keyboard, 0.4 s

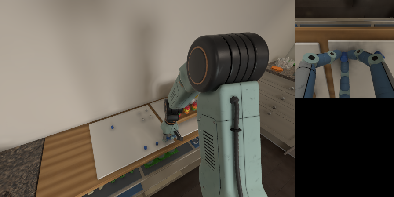R 116 638 412, 0 100 -1, -100 0 6, 14, tips 0 -16 145, 12 7 144, -13 8 144. Base. Head -27 39. Camera 662, 0 63 77, 100 0 0

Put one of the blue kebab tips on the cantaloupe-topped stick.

> x14 thumb 0 9 -5 index -11 -6 -6 middle 13 -7 -6
